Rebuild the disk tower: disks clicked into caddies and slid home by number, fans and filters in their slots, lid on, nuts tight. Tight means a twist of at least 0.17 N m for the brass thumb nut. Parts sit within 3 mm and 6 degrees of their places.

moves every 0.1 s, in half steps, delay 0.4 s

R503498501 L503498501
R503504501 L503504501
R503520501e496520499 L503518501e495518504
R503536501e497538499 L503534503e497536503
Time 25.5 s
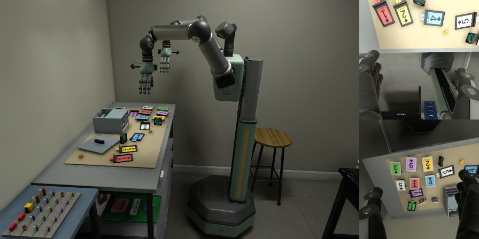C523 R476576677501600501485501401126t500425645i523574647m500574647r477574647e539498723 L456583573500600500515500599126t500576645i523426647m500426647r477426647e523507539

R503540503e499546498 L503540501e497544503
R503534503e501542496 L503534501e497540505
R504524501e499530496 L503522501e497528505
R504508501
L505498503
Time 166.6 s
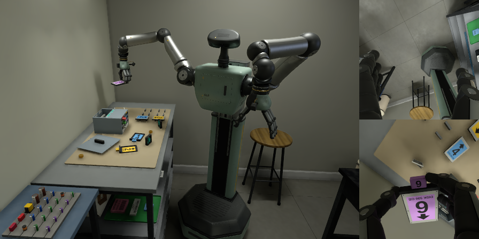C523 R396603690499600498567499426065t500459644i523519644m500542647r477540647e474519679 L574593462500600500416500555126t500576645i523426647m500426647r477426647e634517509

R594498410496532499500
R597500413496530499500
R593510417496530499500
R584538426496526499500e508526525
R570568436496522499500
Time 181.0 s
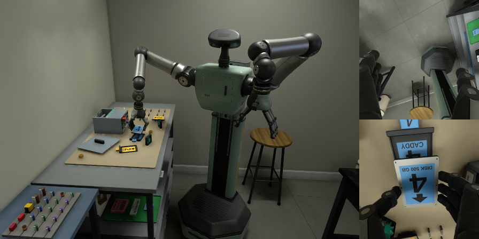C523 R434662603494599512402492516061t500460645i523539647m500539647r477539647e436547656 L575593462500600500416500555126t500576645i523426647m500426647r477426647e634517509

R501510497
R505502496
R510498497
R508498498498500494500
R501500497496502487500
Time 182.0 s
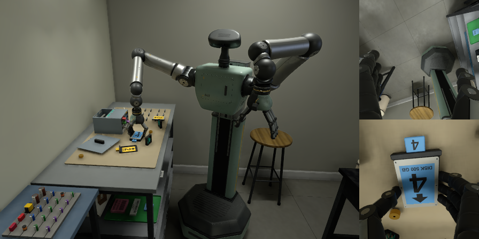C523 R434668596501600510402499517061t500460645i523539647m500539647r477539647e433549647 L575593462500600500416500555126t500576645i523426647m500426647r477426647e635517509

Rt500503500i500498500m500498500r500498500
R500498500t500499500i500501500m500501500r500501500
R500498500
Ri500501500m500501500r500501500
R503496501498500501500t500499500i500501500m500501500r500501500
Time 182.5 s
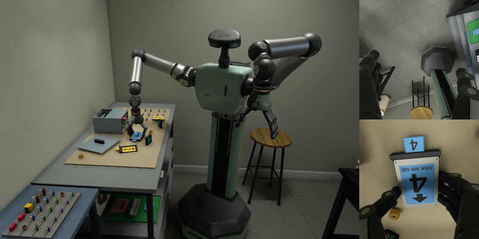C523 R434668596502600510402500517061t500460645i523539647m500539647r477539647e433550648 L575593462500600500416500555126t500576645i523426647m500426647r477426647e635517509

R501484504488500502500t500497500i500504500m500504500r500504500
R502476506482500503500t500492500i500507500m500507500r500507500e513534582
R504484505486500502500t500490500i500510500m500510500r500510500e510530558
Rr500507500
hold
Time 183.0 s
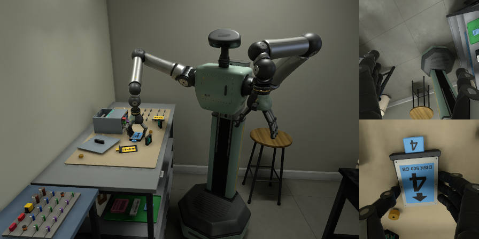C523 R433668596502600508401500517065t500458645i523540647m500540647r477541647e433550648 L575593462500600500416500555126t500576645i523426647m500426647r477426647e635517509

hold
R521498493
R543500489
R556502485
R557504482
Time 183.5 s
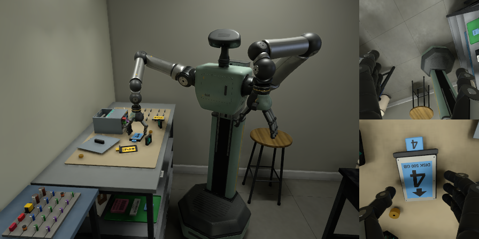C523 R433666596501600500401501517084t500449645i523550647m500550647r477550647e435555660 L575593462500600500416500555126t500576645i523426647m500426647r477426647e634517509

R538514486
R515522495
R504526501m500499500
R503534501i500498500
hold
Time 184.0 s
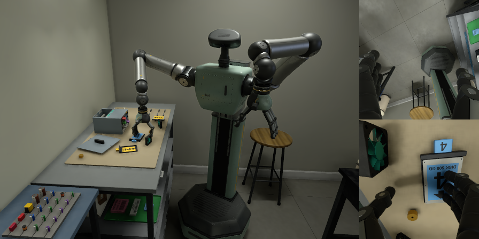C523 R445667593500600500401500517085t500448645i523550647m500551647r477550647e434552653 L575593462500600500416500555126t500576645i523426647m500426647r477426647e635517509

R501530502i500497501m500496501
Ri500496501r500497501
R499528504i500495502m500495502r500496502
R499524504m500495502
R499504504i500495502m500494502
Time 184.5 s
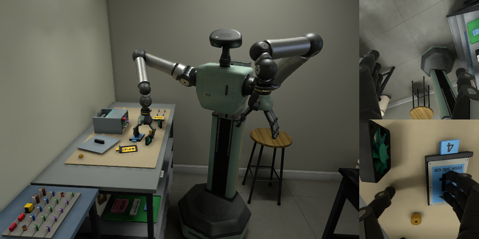C523 R446669592495600501402495518087t500448645i523553645m500553645r477553645e432551647 L576593462500600500416500555126t500576645i523426647m500426647r477426647e634517508

R499478504i500495502r500496502
R496438501i500495501m500494501
R490404495498502494500i500499500m500499500r500499500
R471408480499504498500i500502499m500502499r500501499
R447438464500506500500m500503499r500502499
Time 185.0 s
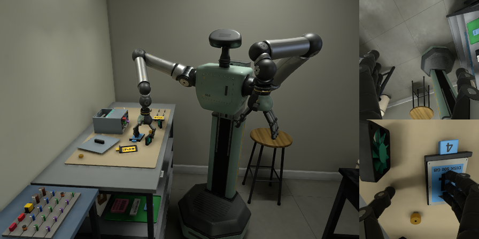C523 R446668592496600501402496518085t500448645i523551647m500551647r477551647e433551648 L575593462500600500416500555126t500576645i523426647m500426647r477426647e634517508

R439498460500506500500
R448552466500504500500
R467570481501504502500
R487556493
R500530500
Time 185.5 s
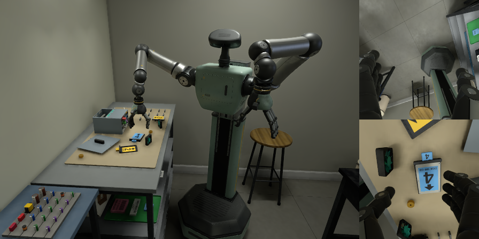C523 R437649586499600500402499521084t500448645i523550647m500549647r477550647e437544653 L575593462500600500416500555126t500576645i523426647m500426647r477426647e635517509

hold
hold
hold
R500514500e494512494
R500528500
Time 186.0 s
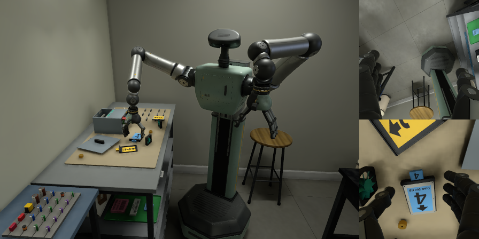C523 R431663583499600501403499523085t500448645i523550647m500550646r477550646e433546643 L575593462500600500416500555126t500576645i523426647m500426647r477426647e635517509

R503532501
R503528501
R503518501500500500500
hold
hold
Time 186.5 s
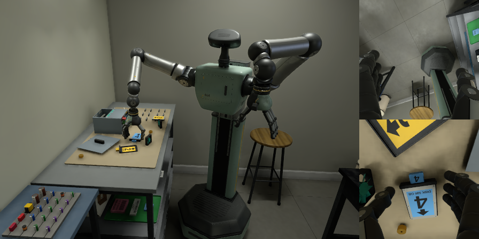C523 R431667582499600501403499523085t500448645i523550647m500550646r477550646e432548642 L575593462500600500416500555126t500576645i523426647m500426647r477426647e635517509

Rt500503500i500498500m500498500r500498500
Rt500507500i500495500m500494500r500495500
Rt500510500i500491500m500491500r500491500
Rt500512500i500489500m500489500r500489500
Ri500488500m500488500r500488500
Rt500497500i500488500m500488500r500498500
Rt500495500i500488500m500501500r500501500
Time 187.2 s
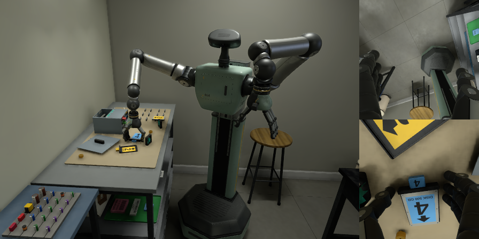C523 R431670582499600501403499523082t500449645i523549647m500549646r477549646e432550639 L575593462500600500416500555126t500576645i523426647m500426647r477426647e635517509

Ri500488500
Ri500488500
Rt500515499i500496499m500492499r500492500
Rt500529496i500492497m500483498r500484498
Rt500540490i500489495m500477496r500478496
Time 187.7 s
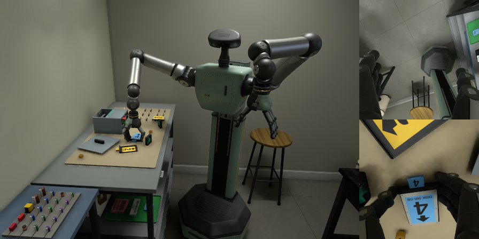C523 R431670582499600501403499523069t500452645i523533647m500539647r477542647e432550640 L575593462500600500416500555126t500576645i523426647m500426647r477426647e635517509

R501496502t500536491
R501480502t500537490i500491497m500473495r500476496
R501458502i500492498
R503434501
R503418501
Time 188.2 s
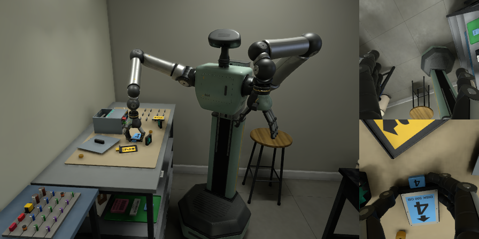C523 R431670582499600501403499523066t500457645i523520644m500540647r477541646e432550639 L575593462500600500416500555126t500576645i523426647m500426647r477426647e635517509

R503426501
R503444501
R503470501
hold
hold
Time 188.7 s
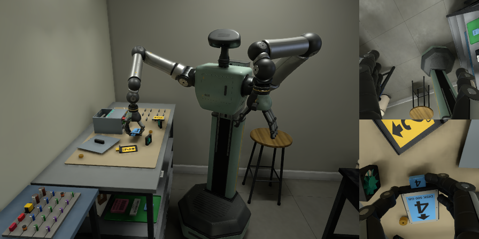C523 R431657582499600500403499523065t500458644i523518644m500541647r477540646e435545645 L575593462500600500416500555126t500576645i523426647m500426647r477426647e635517509

hold
hold
hold
hold
R501498504
